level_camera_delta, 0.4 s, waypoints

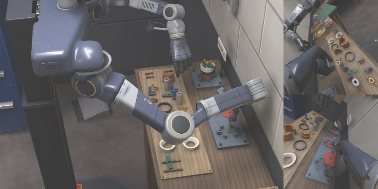R 269 1193 1290, -17 99 -1, -5 0 100, 31, tips 15 16 110, 15 78 112, 6 45 65, -10 42 57, -22 41 52. L 89 1155 1498, 2 100 -2, -15 2 99, 4, tips 15 -33 124, 16 -61 126, 7 -43 74, -10 -41 66, -21 -39 59. Base. Camera 1299, -3 64 76, 100 5 0

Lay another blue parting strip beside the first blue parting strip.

R500500499500500499498t500502500i500498500m500500501r500500500l500500500 L403517534495496500499t500500500i500500500m500500500r500501500l500500500 B500500500
